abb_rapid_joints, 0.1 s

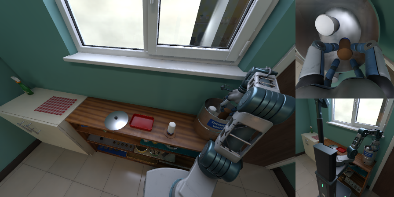R joints 39 -6 16 85 0 79 50, 522 -319 263, 0 0 -100, 13 -99 0, 53, tips 0 -36 157, 36 0 157, 0 36 157, -36 0 157. Torso joints 589. Base. Camera 23 172 768, 73 8 -67, 11 -99 0
MoveAbsJ [39.1,-6.3,16.1,84.6,-0.4,79.1,50.2], vmax, fine, tool0;
g_MoveTo 53.3;
Set_thumb [0.0,-36.1,157.5];
Set_index [36.0,0.0,157.1];
Set_middle [0.0,36.3,156.9];
Set_ring [-35.9,0.0,157.3];
Set_torso [589.2];
Set_base [0.0,0.0,0.0];

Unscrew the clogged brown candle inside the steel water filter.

MoveAbsJ [34.9,-0.4,16.0,85.0,0.1,78.8,75.9], vmax, fine, tool0;
g_MoveTo 53.6;
Set_thumb [0.0,-36.3,157.5];
Set_index [35.2,0.0,157.0];
Set_middle [0.0,35.9,156.8];
Set_ring [-35.5,0.0,157.3];
Set_base [0.2,0.0,0.0];
